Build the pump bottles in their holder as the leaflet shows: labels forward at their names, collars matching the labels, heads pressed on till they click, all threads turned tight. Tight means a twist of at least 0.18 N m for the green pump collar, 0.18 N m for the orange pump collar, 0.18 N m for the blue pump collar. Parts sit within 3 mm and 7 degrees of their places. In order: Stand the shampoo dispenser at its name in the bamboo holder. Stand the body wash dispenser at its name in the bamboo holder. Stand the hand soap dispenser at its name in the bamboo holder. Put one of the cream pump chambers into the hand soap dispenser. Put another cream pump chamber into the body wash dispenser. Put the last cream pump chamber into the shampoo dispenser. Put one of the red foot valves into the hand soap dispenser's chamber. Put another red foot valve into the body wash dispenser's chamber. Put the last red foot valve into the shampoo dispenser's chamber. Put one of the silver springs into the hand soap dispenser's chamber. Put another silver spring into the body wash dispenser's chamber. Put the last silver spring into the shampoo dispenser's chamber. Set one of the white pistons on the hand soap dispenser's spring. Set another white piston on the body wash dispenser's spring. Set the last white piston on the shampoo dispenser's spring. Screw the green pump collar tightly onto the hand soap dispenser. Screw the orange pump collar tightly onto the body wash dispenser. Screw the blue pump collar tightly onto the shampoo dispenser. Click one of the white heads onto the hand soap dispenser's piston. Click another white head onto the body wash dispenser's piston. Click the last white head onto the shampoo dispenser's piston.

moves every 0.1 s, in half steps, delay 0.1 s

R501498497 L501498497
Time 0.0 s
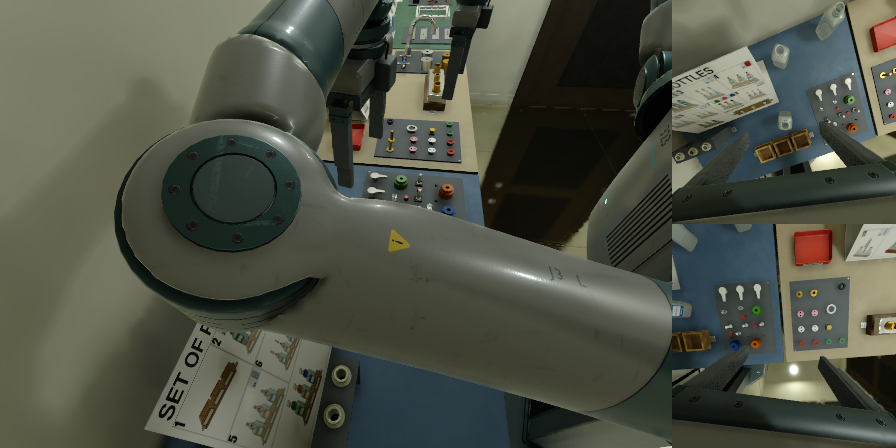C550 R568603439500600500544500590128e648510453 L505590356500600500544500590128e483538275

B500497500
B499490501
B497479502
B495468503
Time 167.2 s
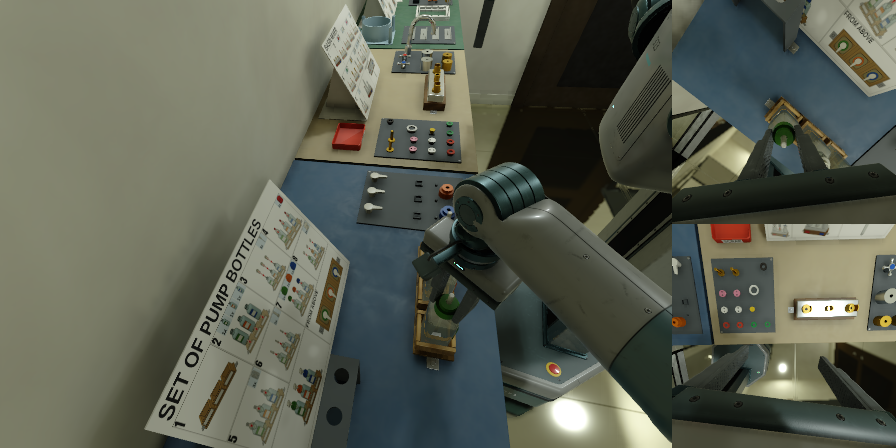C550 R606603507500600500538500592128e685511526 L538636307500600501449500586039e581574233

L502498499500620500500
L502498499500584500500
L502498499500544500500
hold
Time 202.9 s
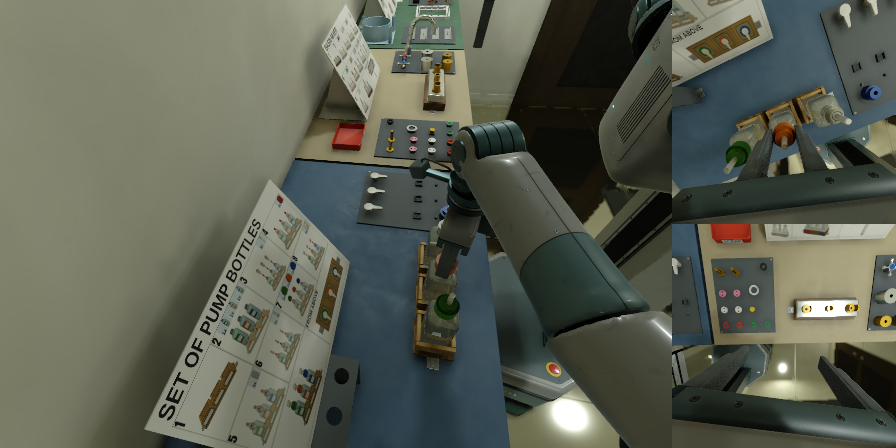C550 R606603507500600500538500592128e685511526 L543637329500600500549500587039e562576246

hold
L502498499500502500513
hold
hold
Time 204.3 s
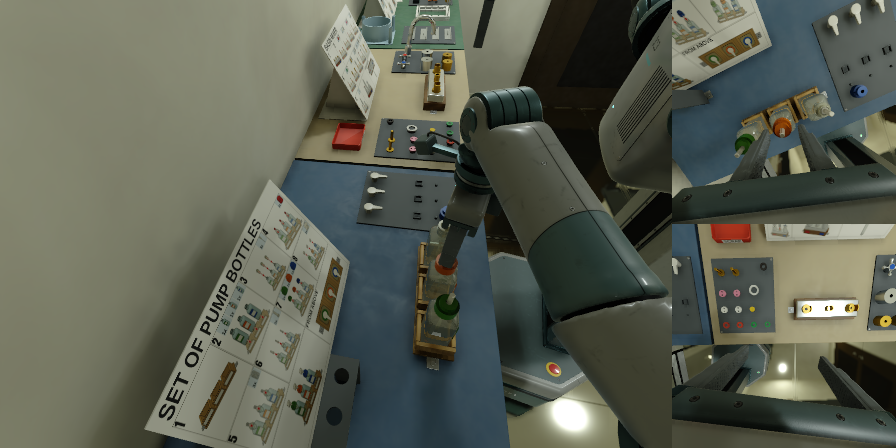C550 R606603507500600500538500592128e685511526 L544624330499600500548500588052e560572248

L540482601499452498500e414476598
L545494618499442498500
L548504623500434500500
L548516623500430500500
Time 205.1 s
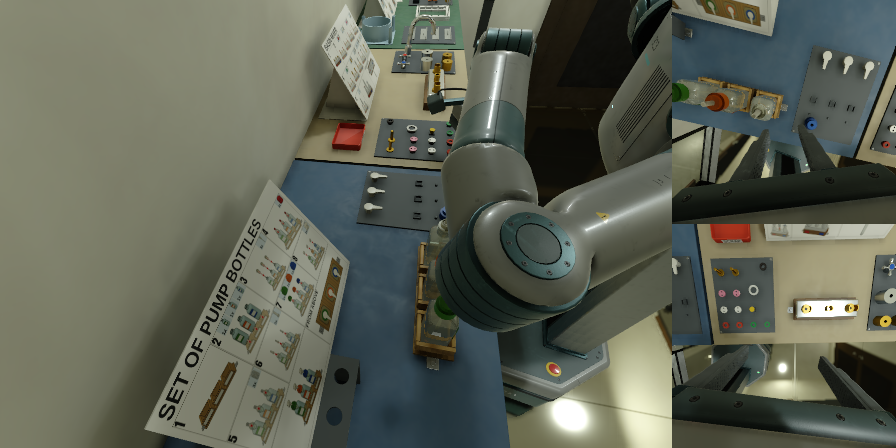C550 R606603507500600500538500592128e685511526 L557625367500600499480501598052e532569288

L531604576502436501500
L529604571502442501500
L523594556504454501500
L516578539504468501500
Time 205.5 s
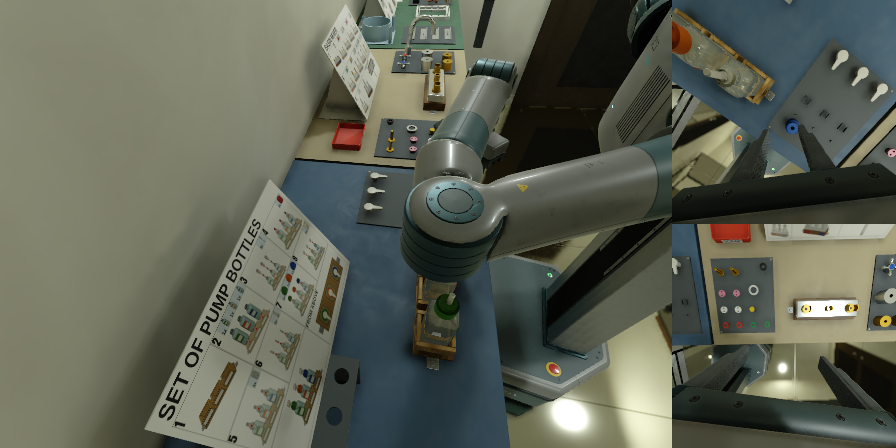C550 R606603507500600500538500592128e685511526 L563643382500600499444501583052e526579306

L510550520502482499500
L504526507502492499500
hold
hold
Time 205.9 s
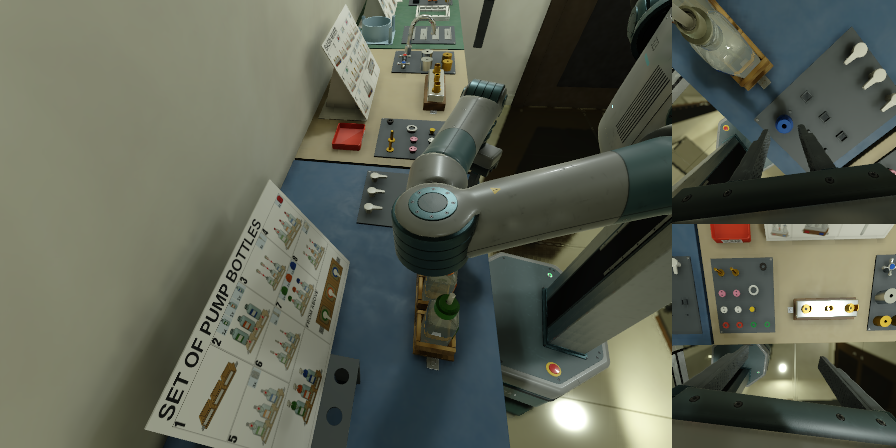C550 R606603507500600500538500592128e685511526 L565654387500600500432500573052e526588312

L501500498
hold
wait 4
L501498496
hold
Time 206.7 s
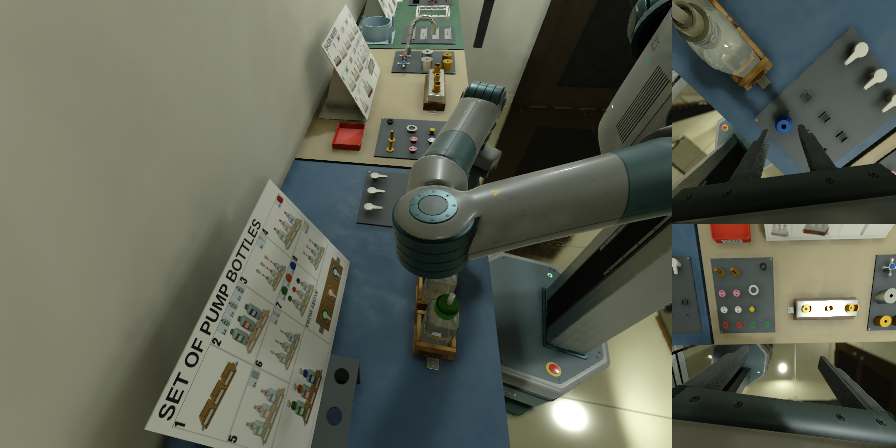C550 R606603507500600500538500592128e685511526 L565654387500600500432500573052e526588312

hold
hold
L499528498500500500503
L499556496e507534496
L501574496e508544493
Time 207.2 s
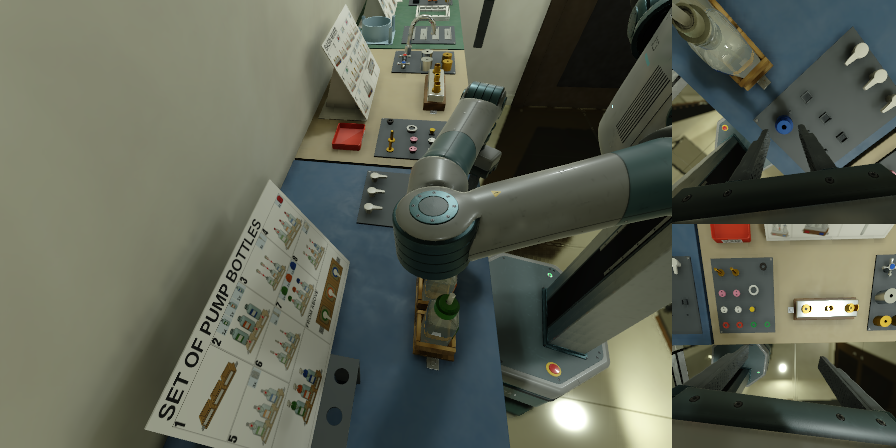C550 R606603507500600500538500592128e685511526 L565657387500600500432500574055e527591311

L501566496
L501544498
L501522498
hold
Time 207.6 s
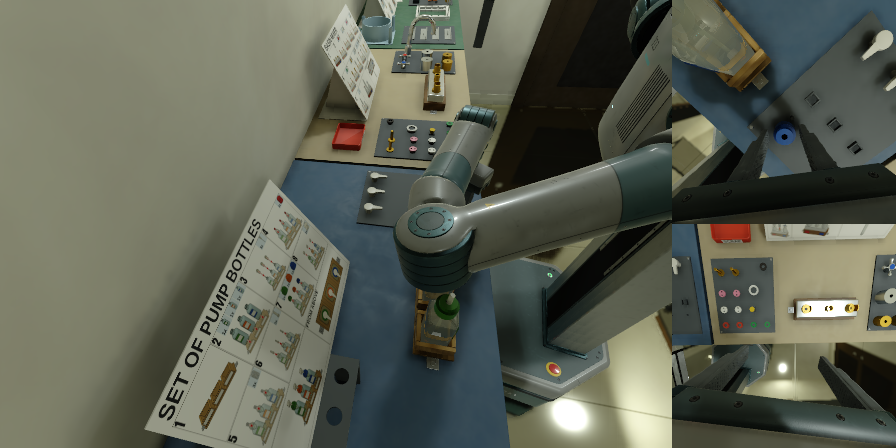C550 R606603507500600500538500592128e685511526 L565667387500600500432500573055e528596310

hold
hold
L502500499500500500460
L501500498500500500460
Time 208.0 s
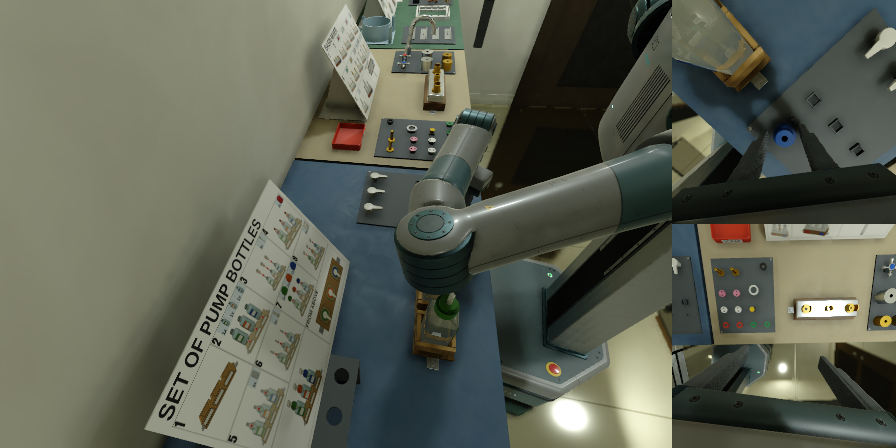C550 R606603507500600500538500592128e685511526 L565668387500600500432500573055e528596310

L501498498500500500460
L501498498501500502490
L500498500501500502490
L502498499500500500490
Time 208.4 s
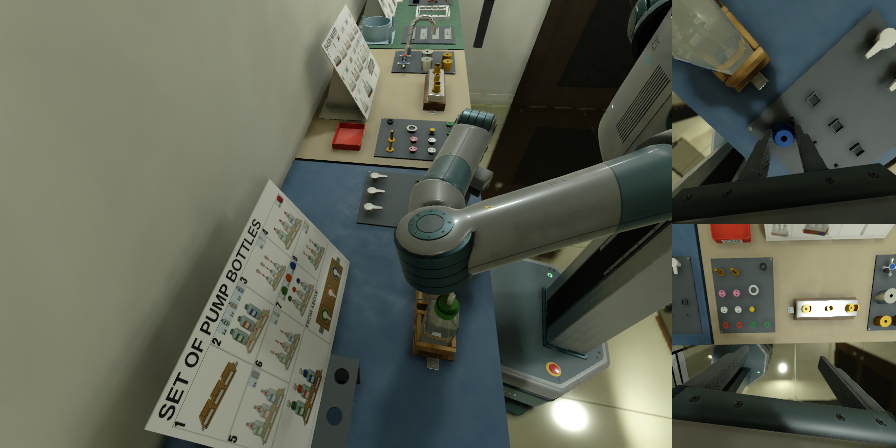C550 R606603507500600500538500592128e685511526 L565668387500600500432500573039e528596311

hold
L501496498
L499490498
L499470496500496500500
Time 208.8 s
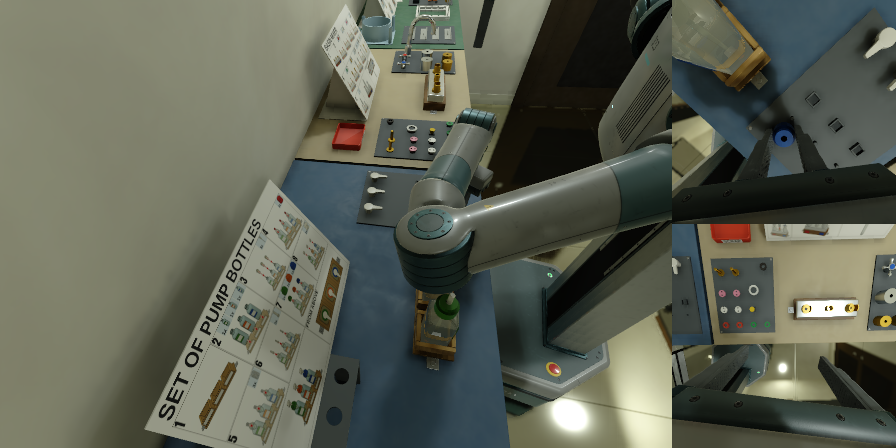C550 R606603507500600500538500592128e685511526 L565668387500600500432500573039e528596311

L498448494500488500500
L496428485500458500500
L493418477500424500500e497454474
L491418469500400500500e499450469
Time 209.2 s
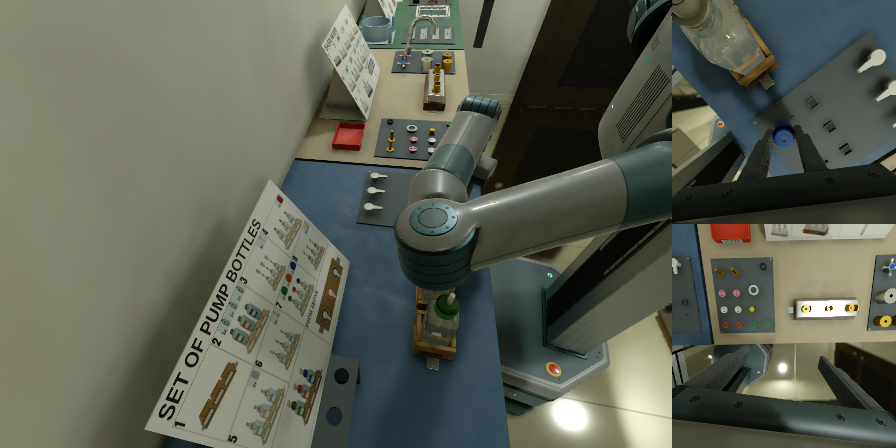C550 R606603507500600500538500592128e685511526 L564658385500600500422500562039e527592310

L488424466500392500500
L486432465500390500500
L485436463500390500500
L485440463500390500500
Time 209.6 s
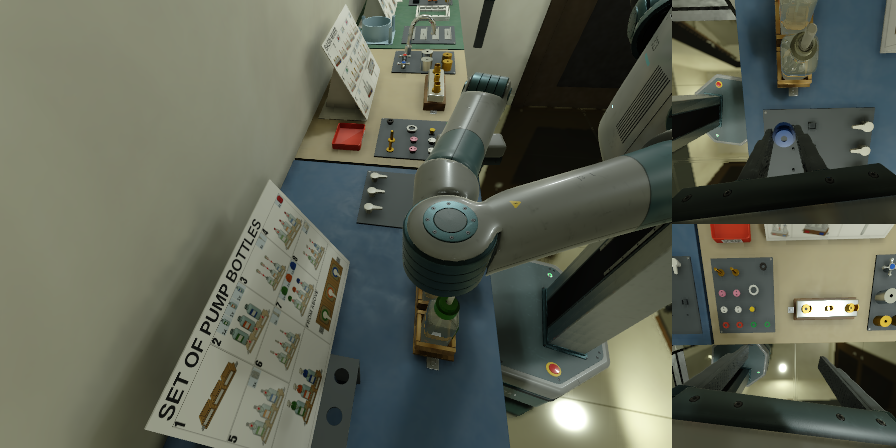C550 R606603507500600500538500592128e685511526 L561644379500600500400500493039e528582301

L487442464500390500500e510460462
Re496496499 L486442465498390501500e510456462
L487442464498390501500e510456462
L486442465500390500500e515456460
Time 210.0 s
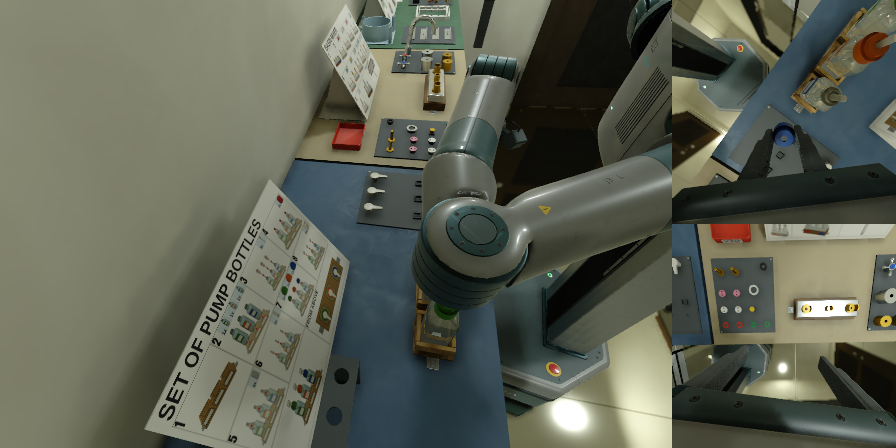C550 R606603507500600500538500592128e685511526 L558634373500600500427500432039e530575294

L487444464500390500500
L485444463500390500500
L484444459500390500500
L483444455500390500500
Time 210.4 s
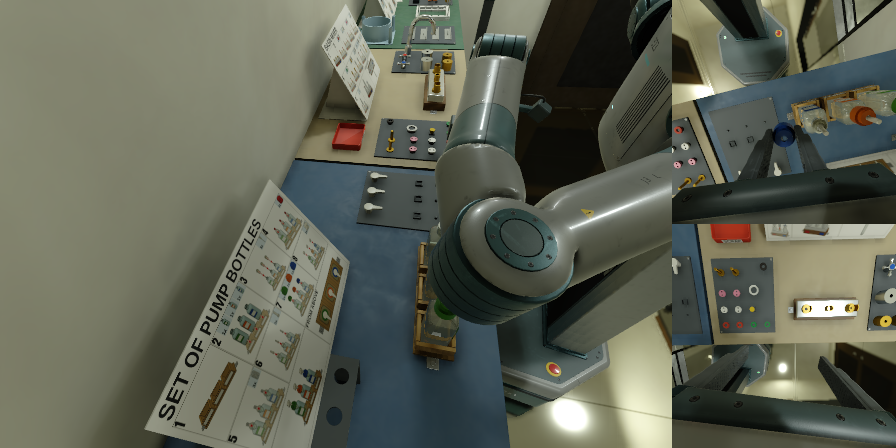C550 R606603507500600500538500592128e685511526 L556625367500600500477500403039e532569288

L481446449500392500500e530462447
L477452444500394500500e536466437
L474460441500400500500
L478484446500418500500
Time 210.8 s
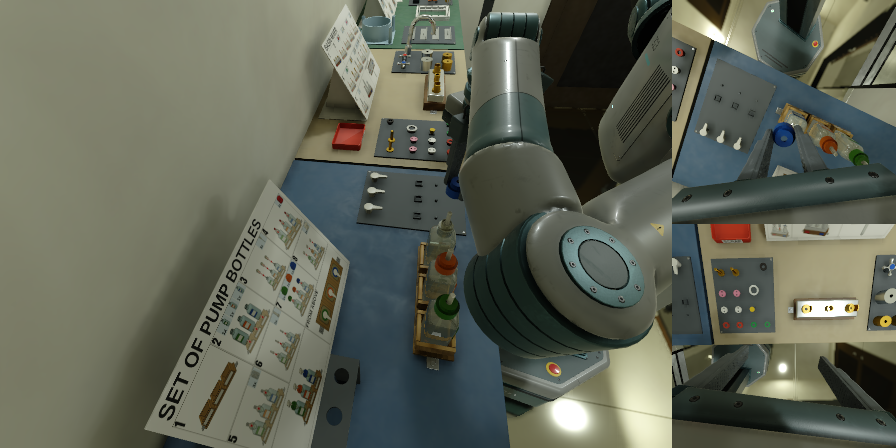C550 R606603507500600500538500592128e685511526 L551615357500600501548501413039e539562274

L483504457498442501500
L490514474498468501500
L497510488
hold
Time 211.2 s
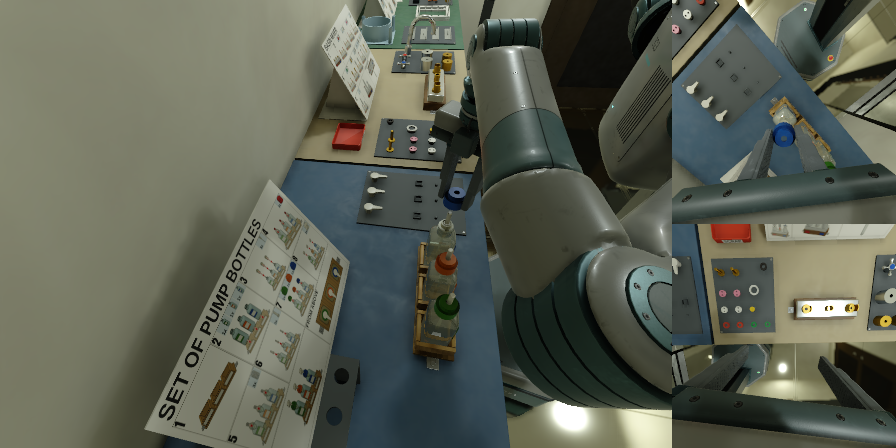C550 R606603507500600500538500592128e685511526 L549616352500600500569500428039e543563269

hold
hold
L501518498
L501538498
L501556498
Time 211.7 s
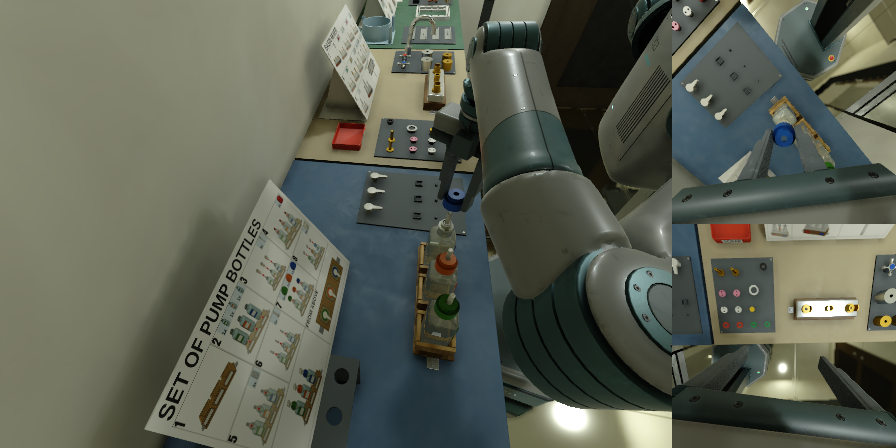C550 R606603507500600500538500592128e685511526 L549618352499600500570500428039e543565268

L501562498
L501560498
L502550499
L502532499
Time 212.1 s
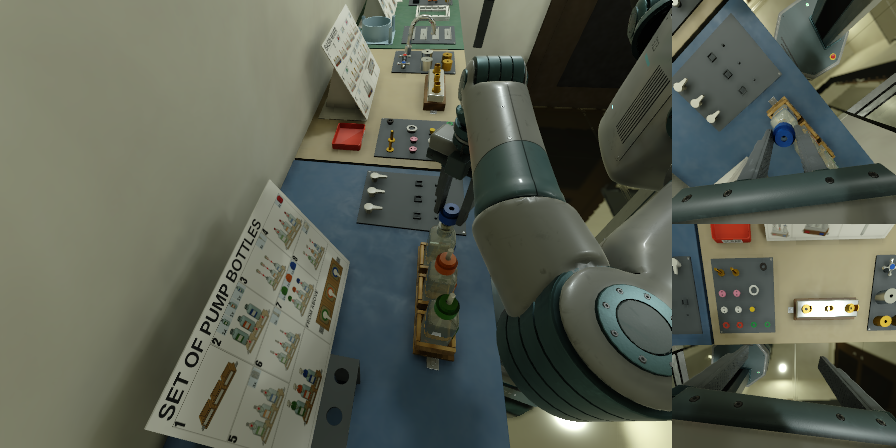C550 R606603507500600500538500592128e685511526 L549629351500600500570500428039e543570267

L502516499
hold
hold
hold
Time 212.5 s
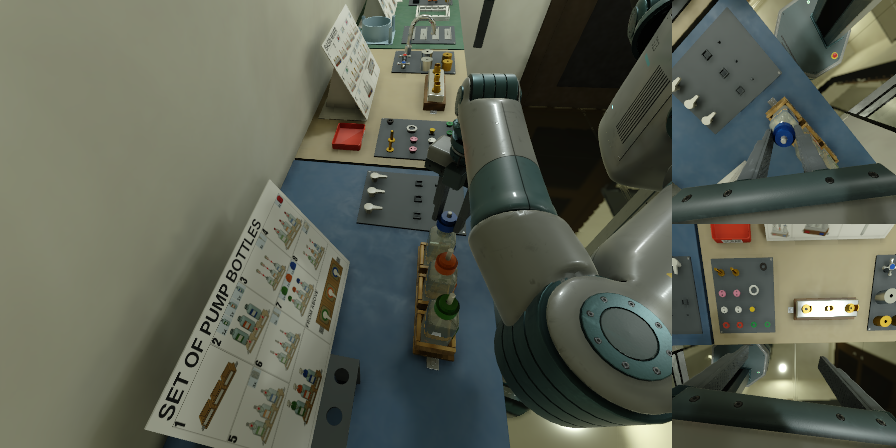C550 R606603507500600500538500592128e685511526 L549632351499600500570500428039e543572267

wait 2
L502500499
L502502501
L504506501
L504510499
L502514499
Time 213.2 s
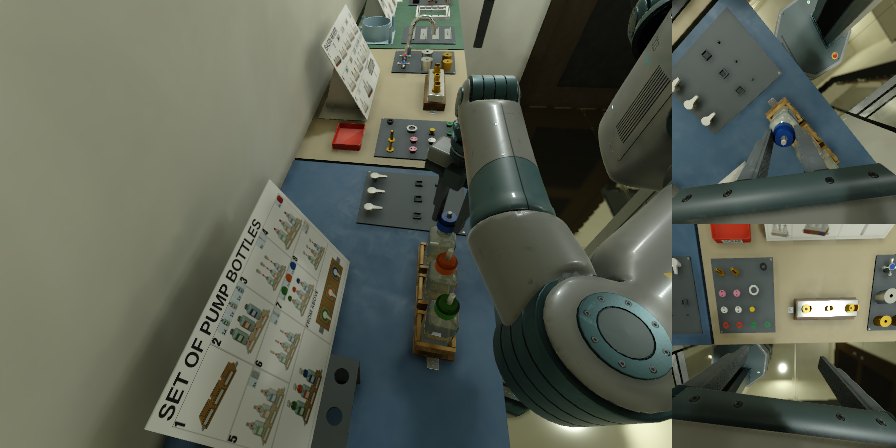C550 R606603507500600500538500592128e685511526 L549633352499600500570500428039e543572267

L502518499501506498500e502504499
L502516499501544498500e501506498
L501514498502586499500e503506497
L501510496500614500500e501508498
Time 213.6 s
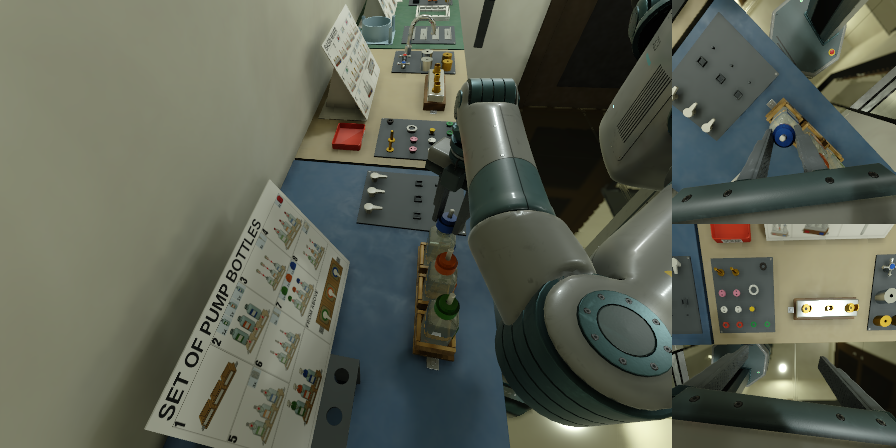C550 R606603507500600500538500592128e685511526 L549634352500600500559500419039e543572267

L501510496498626501500e498508501
L501508498498628501500e498506501
L501508498500630500500e500508500
L501508498500630500500e500508500
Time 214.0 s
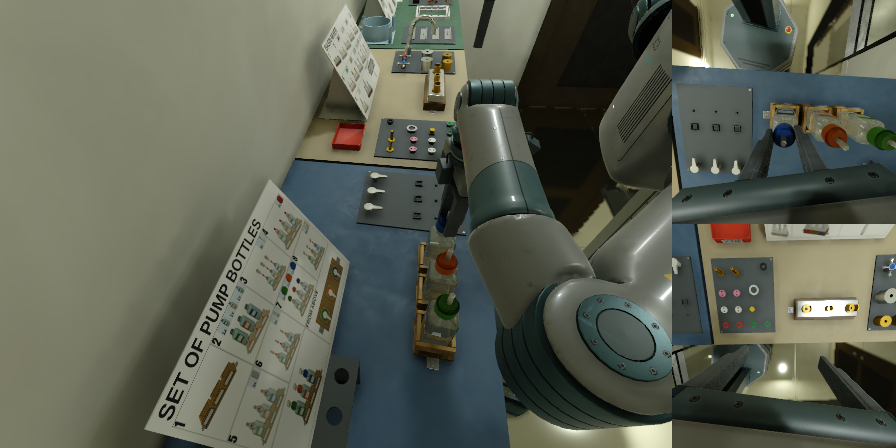C550 R606603507500600500538500592128e685511526 L549634351500600500488500401039e543572267

L501510498500630500500e500508500
L501510498500630500500e500506500
L502510499500630500500
L502508499502630499500
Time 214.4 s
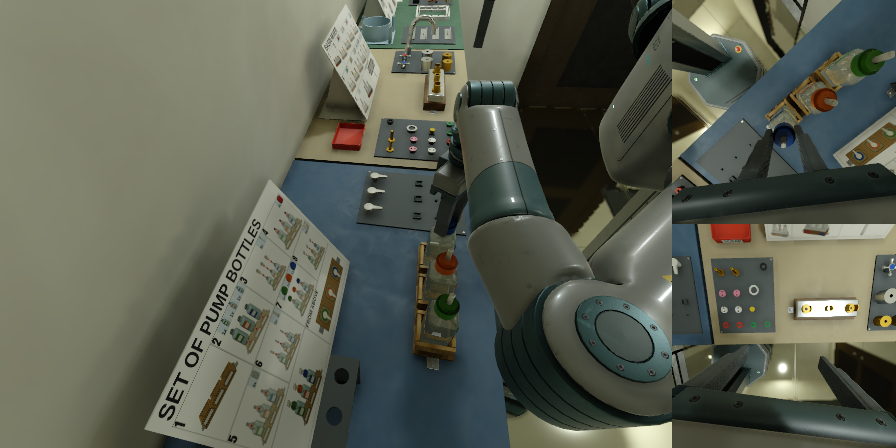C550 R606603507500600500538500592128e685511526 L549635351500600500415499447039e543573267

L500508500502630499500
L500508500500628500500e499506498
L501508502500628500500e498502501
L501508502500628500500
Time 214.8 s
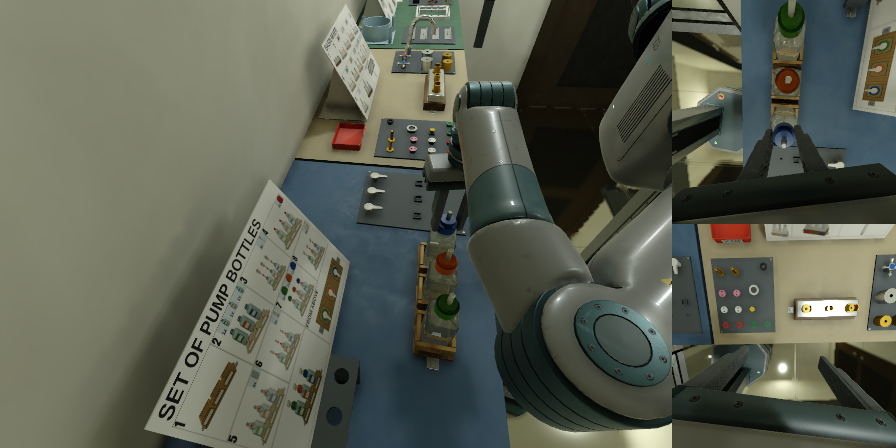C550 R606603507500600500538500592128e685511526 L549635351500600500402500522039e543574267

L501508502500630500500
L501508502502630499500
L501508502502630501500
L502508501502630501500e501502498
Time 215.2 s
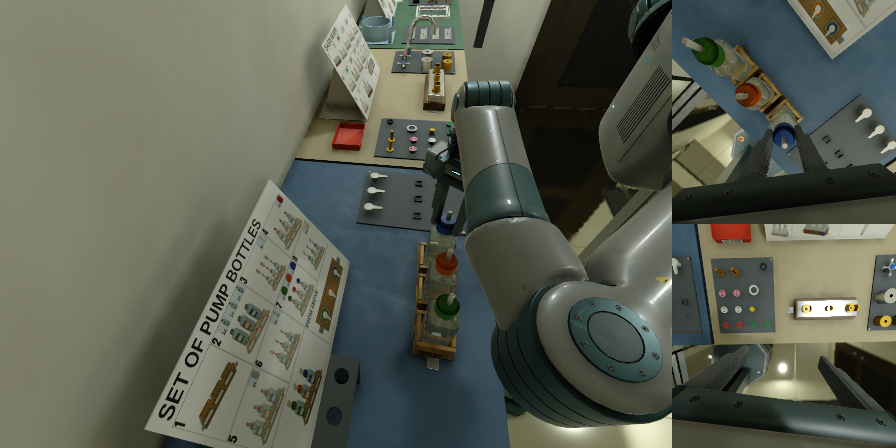C550 R606603507500600500538500592128e685511526 L548635351501600499438501579039e543574268

L502508501502630501500
L503508503502630499500
L503508503502630499500
L503508503502630499500
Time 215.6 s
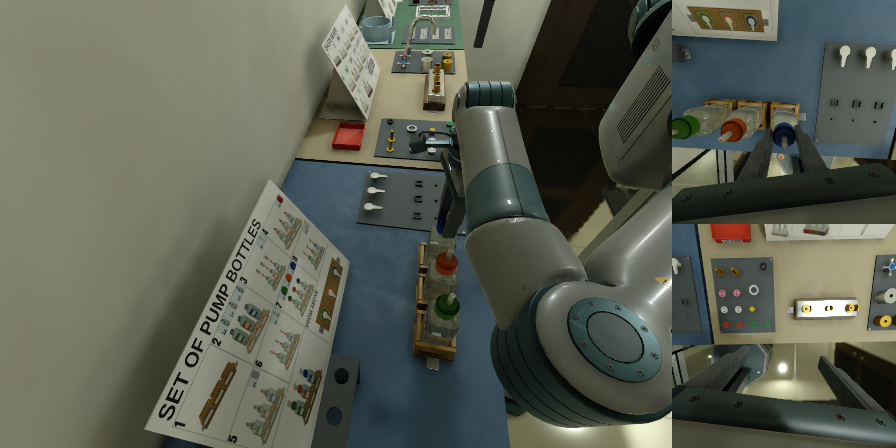C550 R606603507500600500538500592128e685511525 L548635351500600499512501599039e543574268

L503508503504622499500e503506497
L503508503504586499500
hold
hold
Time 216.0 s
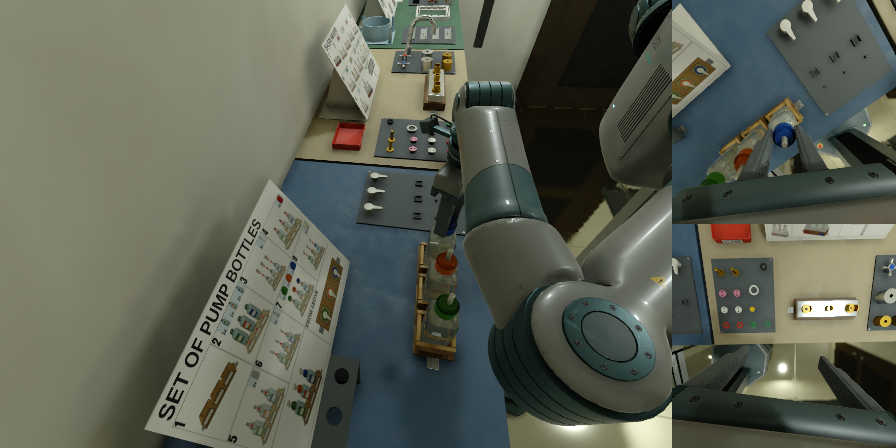C550 R606603507500600500538500592128e685510526 L548635351499600499569501572039e542575268

hold
hold
L504506501502502499513
hold
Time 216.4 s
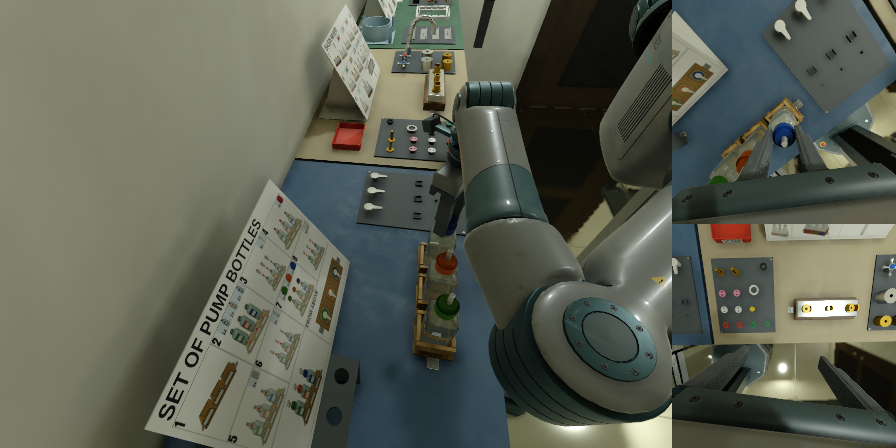C550 R606603507500600500538500592128e685510526 L549636352499600499572501570052e543575268

L502504499502500499500
hold
L502498499502492499500
L502498499500456500500
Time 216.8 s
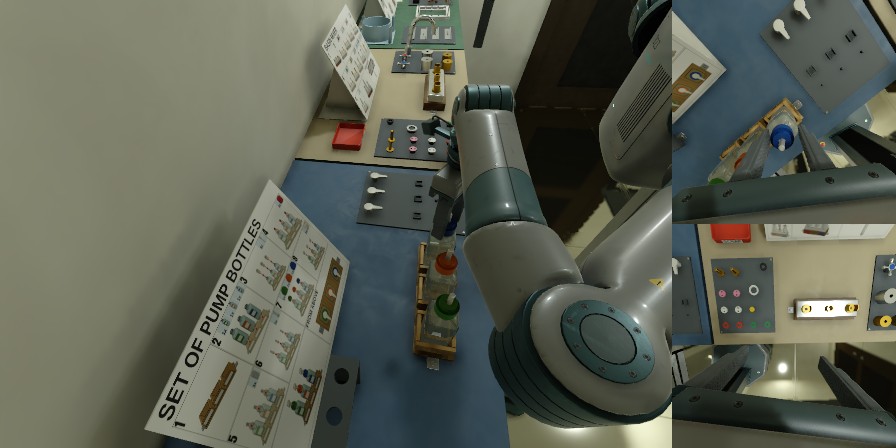C550 R606603507500600500538500592128e685510526 L549636352500600500571500570052e543575268

L502498499500416500500
L501498498500386500500e500498500
L501498498500376500500
L501498498501372502500
